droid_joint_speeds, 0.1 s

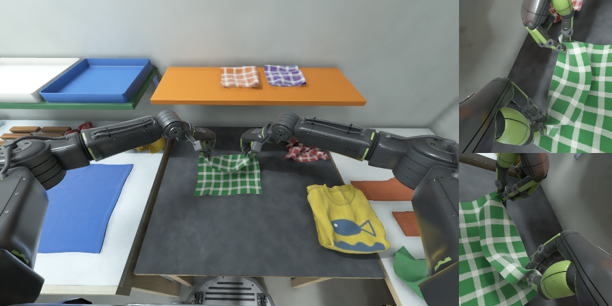R joints 78 34 -93 88 70 -43 17, 554 -67 88, 0 0 -100, 71 70 0, 0, tips 16 41 123, 23 54 125, 6 51 124, -10 43 56, -22 42 51. L joints 75 37 -89 89 71 -46 12, 553 94 89, 0 1 -100, -71 70 1, 0, tips 15 -35 126, 23 -47 125, 8 -48 126, -10 -42 56, -22 -42 51. Torso joints 464. Base. Camera 103 2 609, 66 1 -75, 2 -100 0

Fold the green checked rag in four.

[0.03, -0.01, -0.03, 0.07, 0.03, -0.13, 0.02, 1.00, 0.000, 0.000, 0.000, 0.000, 0.000, 0.000, 0.000, 0.000, 0.000, 0.000, 0.000, 0.000, 0.000, 0.000, 0.000, 0.02, 0.03, -0.03, 0.17, -0.10, -0.15, 0.21, 1.00, 0.000, 0.000, 0.000, 0.000, 0.000, 0.000, 0.000, 0.000, 0.000, 0.000, 0.000, 0.000, 0.000, 0.000, 0.000, 0.000, 0.000, 0.000, 0.00]
